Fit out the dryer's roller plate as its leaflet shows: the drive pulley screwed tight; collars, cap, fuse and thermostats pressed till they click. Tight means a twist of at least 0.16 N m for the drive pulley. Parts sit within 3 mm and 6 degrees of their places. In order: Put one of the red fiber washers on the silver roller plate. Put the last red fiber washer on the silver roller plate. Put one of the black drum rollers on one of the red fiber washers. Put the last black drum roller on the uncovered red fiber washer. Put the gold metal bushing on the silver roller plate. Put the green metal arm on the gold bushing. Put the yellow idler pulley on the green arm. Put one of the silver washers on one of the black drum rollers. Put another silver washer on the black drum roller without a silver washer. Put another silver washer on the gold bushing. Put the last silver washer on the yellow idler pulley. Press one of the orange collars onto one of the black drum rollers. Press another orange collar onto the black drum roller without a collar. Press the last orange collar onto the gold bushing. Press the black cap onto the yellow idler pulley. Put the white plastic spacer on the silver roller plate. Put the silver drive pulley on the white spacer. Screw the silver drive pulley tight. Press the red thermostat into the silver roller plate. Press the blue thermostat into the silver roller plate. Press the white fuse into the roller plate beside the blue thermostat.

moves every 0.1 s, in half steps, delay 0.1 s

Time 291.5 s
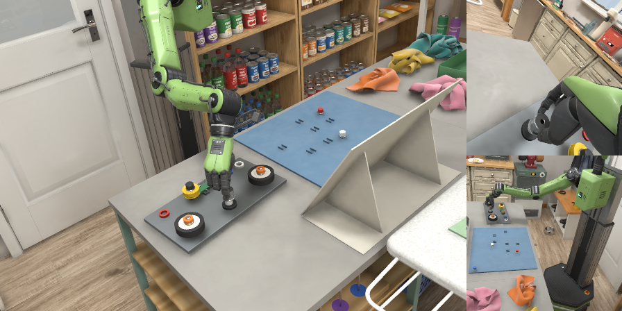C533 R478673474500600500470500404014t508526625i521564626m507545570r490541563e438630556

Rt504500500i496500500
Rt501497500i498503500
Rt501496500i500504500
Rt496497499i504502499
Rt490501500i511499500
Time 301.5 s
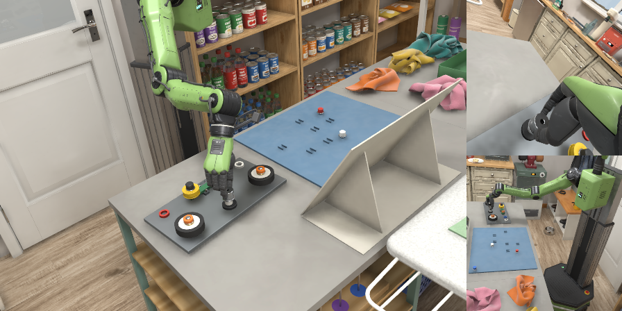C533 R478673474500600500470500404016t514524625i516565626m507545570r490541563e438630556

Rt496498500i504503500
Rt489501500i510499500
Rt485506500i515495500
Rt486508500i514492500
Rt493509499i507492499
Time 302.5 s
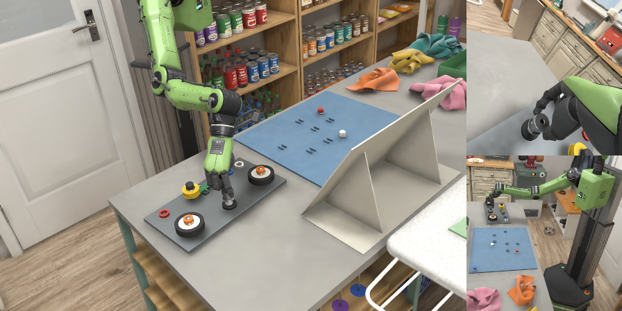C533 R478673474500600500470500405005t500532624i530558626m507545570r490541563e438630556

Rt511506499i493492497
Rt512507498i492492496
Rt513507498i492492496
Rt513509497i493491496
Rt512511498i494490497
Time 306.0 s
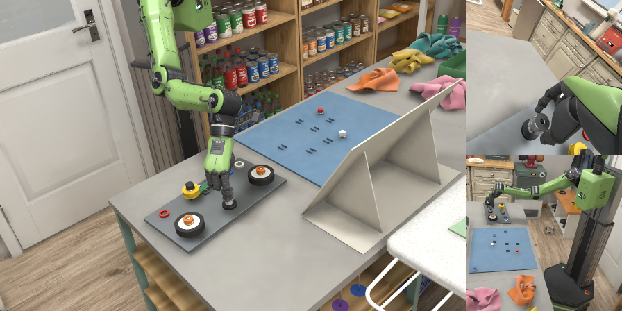C533 R478673474500600500470500404014t499526625i531564626m507545570r490541563e438630556

Rt509512499i492488497
Rt510507500
Ri494491497
Rt511506499i495492497
Rt512507498i494492496
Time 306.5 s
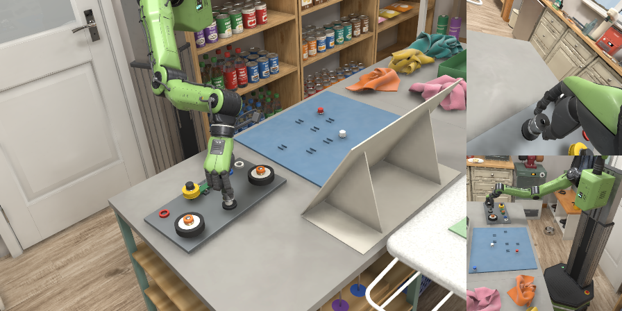C533 R478673474500600500470500404006t500531625i529559626m507545570r490541563e438630556

Rt512507498i493492496
Rt512508498i492492496
Rt512509498i492491497
Rt512511497i494490497
Rt511512497i496489497
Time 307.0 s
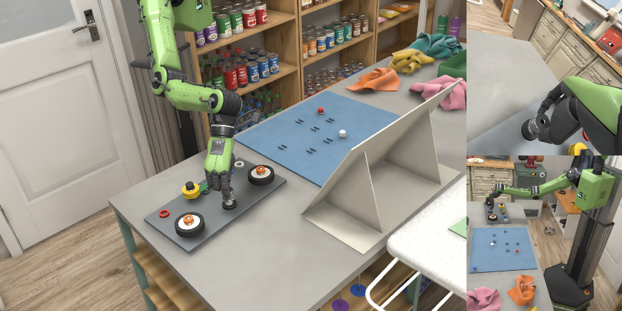C533 R478673474500600500470500404014t509525625i519564626m507545570r490541563e438630556

Rt505500500i497500500
Rt502497500i498503500
Rt501496499i500504499
Rt497497499i503503499
Rt491500500i509500500
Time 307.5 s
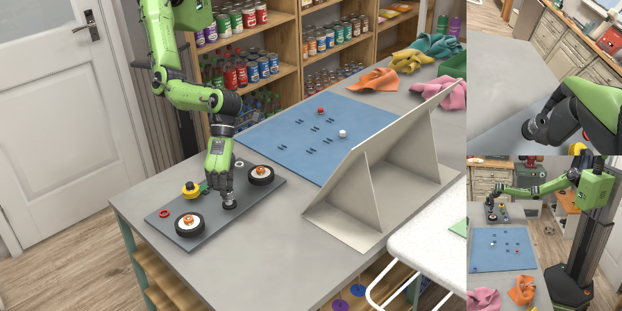C533 R478673474500600500470500404019t515522625i515567626m507545570r490541563e438630556

Rt485505500i514496500
Rt484508500i514492500
Rt491509500i508491500
Rt500510500i500490499
Rt508512500i494489498
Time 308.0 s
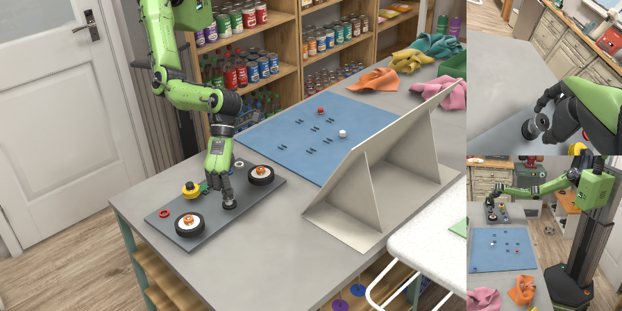C533 R478673474500600500470500405011t497527624i532562626m507545570r490541563e438630556

Rt510511499i493489497
Rt510507499i494491497
Rt510506499i494492497
Rt511506499i493492496
Rt512507499
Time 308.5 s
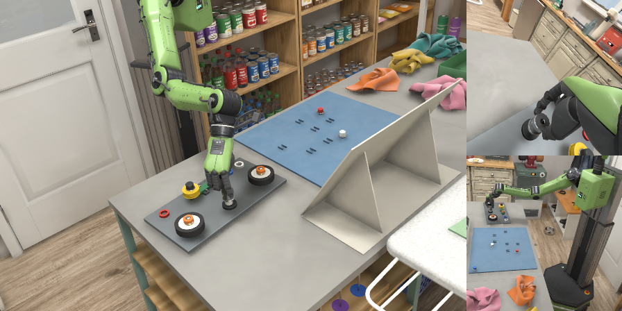C533 R478673474500600500470500404006t500531624i529559626m507545570r490541563e438630556

Rt513508498i493492496
Rt513509498i493491497
Rt513510498i493490497
Rt512511497i495489497
hold
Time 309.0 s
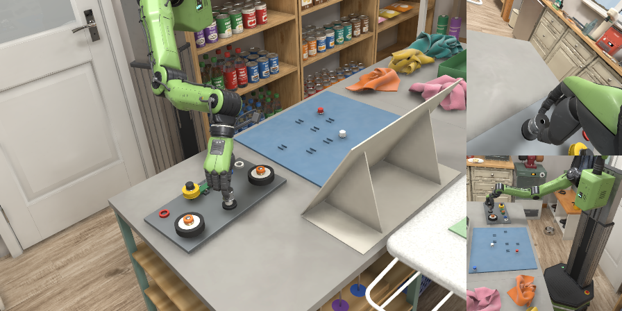C533 R478673474500600500470500404014t509526625i520564626m507545570r490541563e438630556

Rt503499499i497501499
Rt501496499i499504499
Rt499496500i501504500
Rt493498500i506502500
Rt487503500i513497500
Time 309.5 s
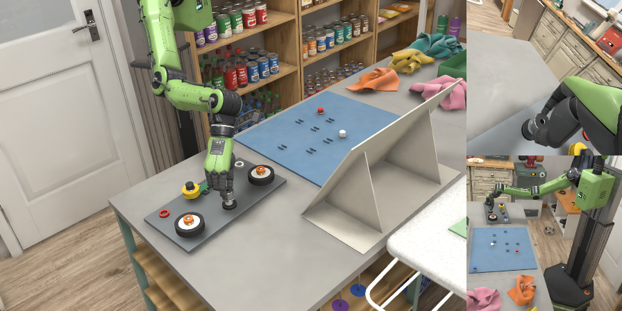C533 R478673474500600500470500404020t515522624i515568626m507545570r490541563e438630556

Rt484507500i515493500
Rt488509500i511492500
Rt497509500i503491499
Rt505511500i496489498
Rt509512499i493488497
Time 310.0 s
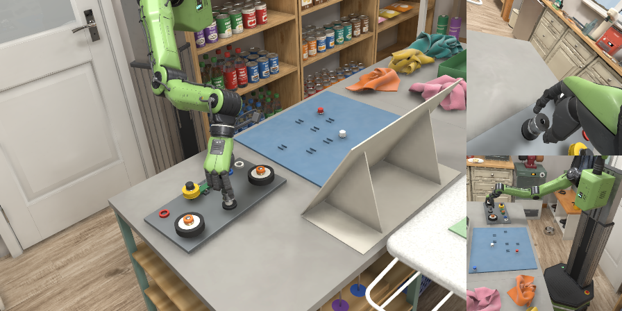C533 R478673474500600500470500405009t497529624i532560626m507545570r490541563e438630556

Rt510507500i494491498
Ri494492497
Rt511506499i494492497
Rt511507498i493492496
Rt512507498i492492496
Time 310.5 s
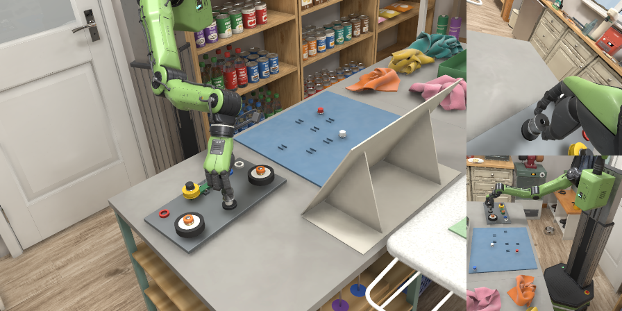C533 R478673474500600500470500404007t501530625i529560626m507545570r490541563e438630556

Rt513508498i492492496
Rt513510498i493491497
Rt512511497i495490497
Rt510512497i497489497
Rt504500499i497500499
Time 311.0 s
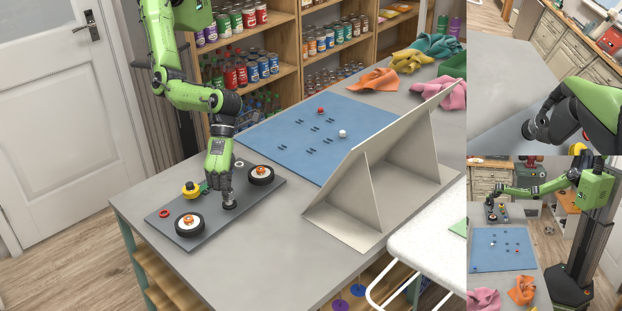C533 R478673474500600500470500404015t511525625i518565626m507545570r490541563e438630556

Rt501497500i498503500
Rt500496500i499504500
Rt496498500i504502500
R500500500t490501500i511499500
Rt485505500i515495500
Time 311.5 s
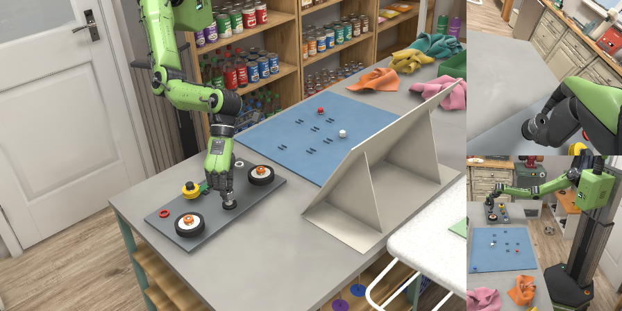C533 R478673474500600500470500404020t512521625i517568626m507545570r490541563e438630556

Rt485508500i513493500
Rt493509499i506492499
Rt502511499i498490498
Rt509512499i494488497
Rt511507500i494490498
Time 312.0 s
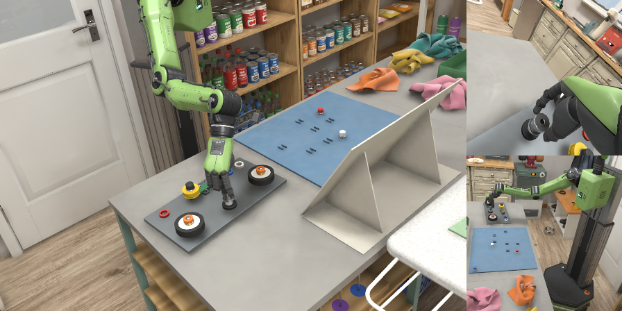C533 R478673474500600500470500405006t498531624i531559625m507545570r490541563e438630556

Ri494491498
Rt510506499i494492497
Rt511507499i494492496
Rt512507498i493492496
Rt513508498i493492496
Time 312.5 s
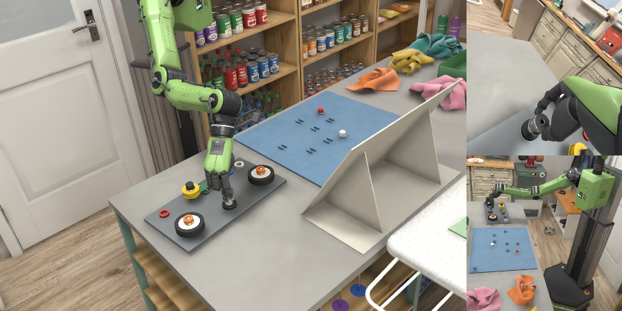C533 R478673474500600500470500404008t501529624i528560626m507545570r490541563e438630556

Rt513509498i492491497
Rt512510498i493490497
Rt511512497
Rt506500500i497500500
Rt503498499i498502499
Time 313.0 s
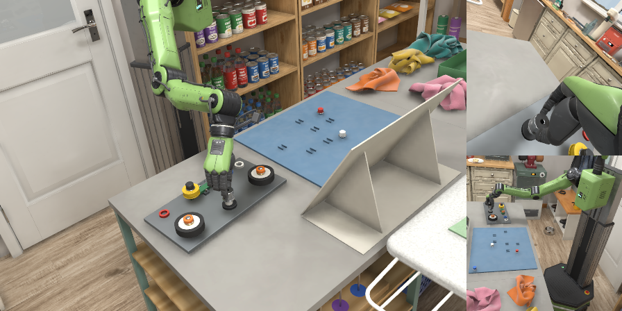C533 R478673474500600500470500404015t513525625i516565626m507545570r490541563e438630556

Rt501496499i499504499
Rt499497499i502503499
Rt492499500i508501500
Rt486504500i513497500
Rt484508500i515493500
